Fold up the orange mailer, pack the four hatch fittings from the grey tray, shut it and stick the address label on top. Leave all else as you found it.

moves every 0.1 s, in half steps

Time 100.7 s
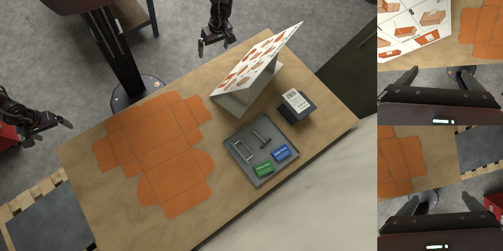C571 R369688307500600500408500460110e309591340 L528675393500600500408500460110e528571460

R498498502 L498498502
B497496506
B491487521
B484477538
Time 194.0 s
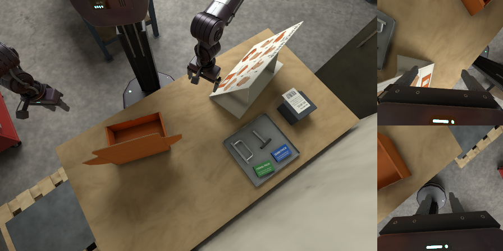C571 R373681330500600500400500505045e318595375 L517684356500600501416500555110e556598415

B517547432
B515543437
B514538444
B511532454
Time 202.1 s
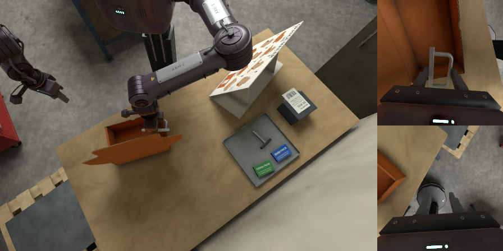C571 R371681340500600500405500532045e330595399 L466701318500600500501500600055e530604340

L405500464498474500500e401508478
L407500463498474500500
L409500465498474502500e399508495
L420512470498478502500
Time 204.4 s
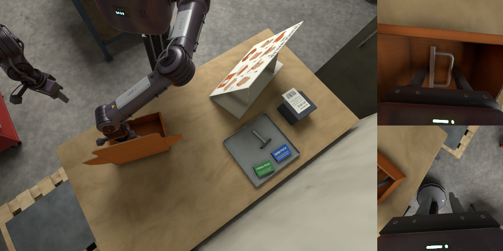C571 R371681340500600500405500532045e330595400 L435725304500600499471501596066e492621338

L502498504
hold
L504496503
L504472501e500482500
L504444501e506464497
L509422507e517454492
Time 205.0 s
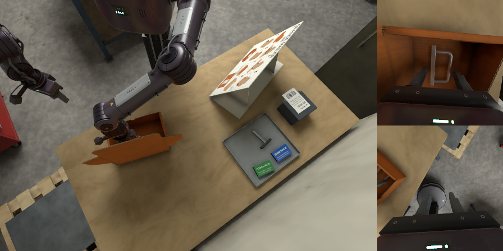C571 R371681340500600500405500532045e330595399 L435719304500600499472501596066e494617337

L520414514e532448494
L545426521500498500500e560456493
L570450532500496502500e580470496
L589476537500494502500
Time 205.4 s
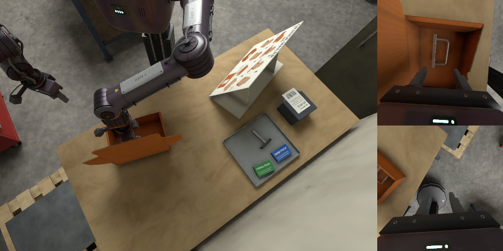C571 R371681340500600500405500532045e330595399 L444703308500600499470501595066e508607336

L598492540500492500500
L599496538500490500500
L602496540500490500500
L601496538498488500500e595494531
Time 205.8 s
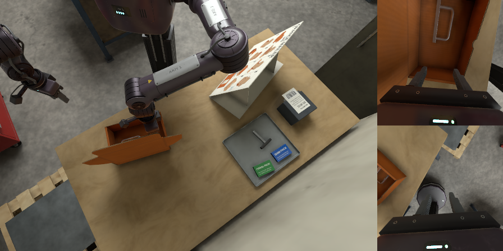C571 R371681340500600500405500532045e330595400 L466702317499600498463502593066e531606340

L601496536496484500500e598494540
L602496528496474502500e595502549
L602498513494464503500e592508555
L600498492494462503500e580506557
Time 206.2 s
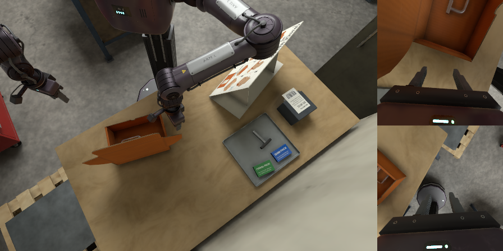C571 R371681341500600500405500532045e330595400 L488701322498600493446505584066e553606351

L597498472494462503507e563506553
L593498456492462503500e548508546
L590498446492462503500
L590498444492464503500
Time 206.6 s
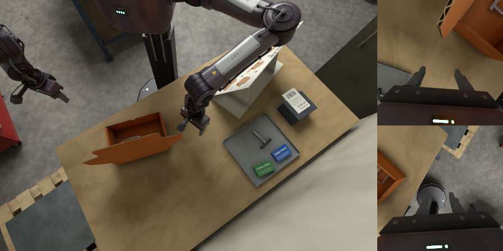C571 R371681340500600500405500532045e330595399 L509701313498599488424506564073e566607363

L590500444492464503508
L590498444492464503500
L590498444492464503500
L592498448492462503500e507502511
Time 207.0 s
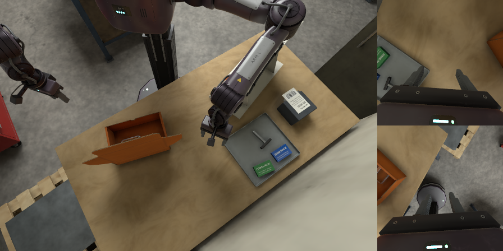C571 R371681340500600500405500532045e330595399 L530701300500598482409507540081e571610370

L595500452492462503508e505500507
L595500456492460503500e505504507
L598504464490456503505e505506507
L601504467490454503500
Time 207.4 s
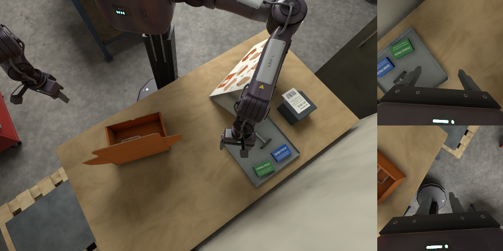C571 R371681340500600500405500532045e330595399 L551702290503597477401506509094e573610373

L603504471490454503508
L603504471490456503500
L599504469490456503500
L584502475492462503500
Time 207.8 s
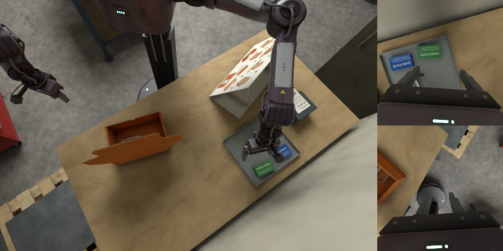C571 R371681340500600500405500532045e330595399 L575703283509596473404502474102e573612373

L566502482494470501500
L537500489496482500500
hold
L498494502
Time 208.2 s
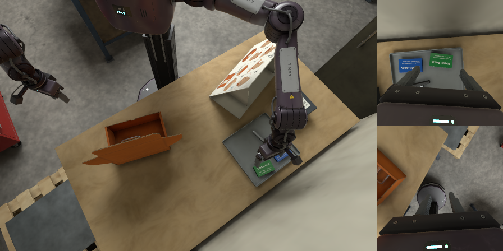C571 R371681340500600500405500532045e330595399 L584704280512595472408500460102e572613371

hold
hold
hold
L496498502
L494498503
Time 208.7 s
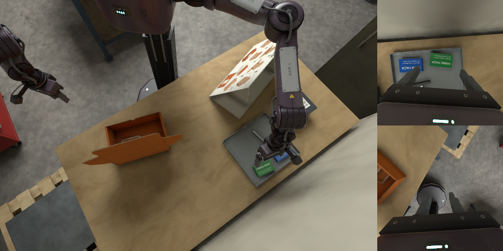C571 R371681340500600500405500532045e330595399 L584704280512595472408500460102e572613371

L494498503
hold
hold
L498500502
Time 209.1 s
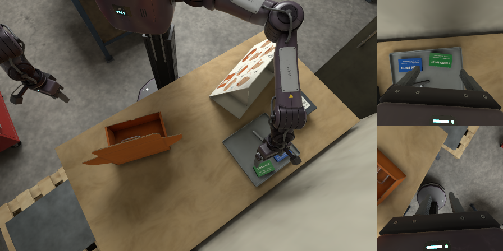C571 R371681340500600500405500532045e330595399 L584704280512595472408500460102e572613371

L500520496e486502482
L503542490500502498497e478510468
L504554483e471522463
L506560483498502500500e471528459
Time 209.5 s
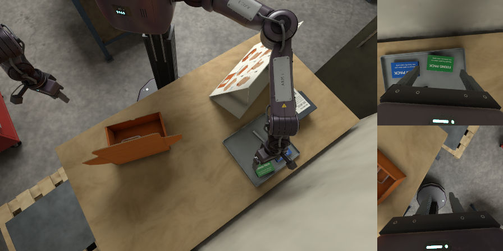C571 R371681340500600500405500532045e330595399 L585714277512595472408501461102e568616366

L504552485
L503540490
L501528494
L502518498
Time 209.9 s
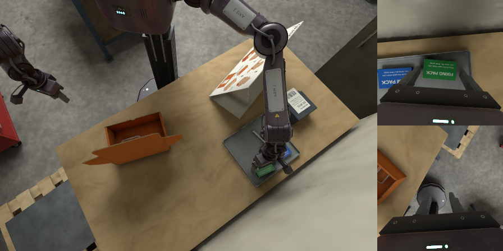C571 R371681340500600500405500532045e330595400 L586723274512595471408500462099e563621360

L500508500
hold
hold
L498496502500500500473
hold
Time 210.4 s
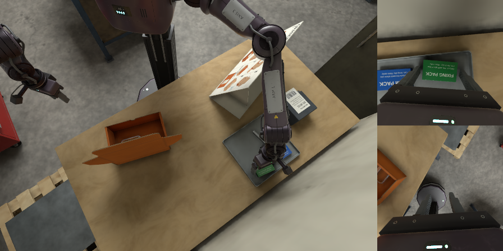C571 R371681340500600500405500532045e330595400 L586724274512595471408500461099e562622360

hold
hold
hold
hold
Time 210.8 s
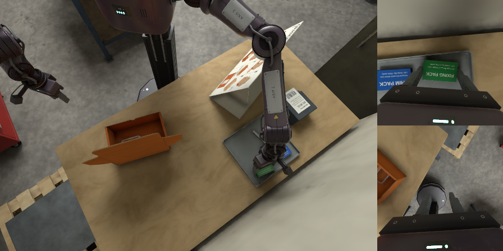C571 R371681340500600500405500532045e330595400 L586724274512595471408500461085e562622360

hold
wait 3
L495472511
L489444522500502498500
L478424531500504500500
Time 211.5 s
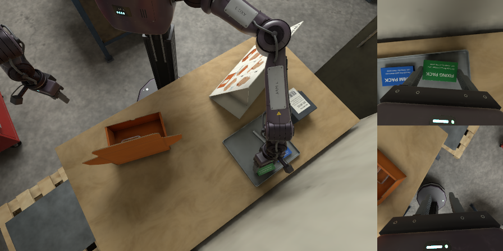C571 R371681340500600500405500532045e330595400 L585719276513595471408501462084e566618363

L464418537500508500500
L446430539500514500500
L428450535500518500500
L411472533502518500500
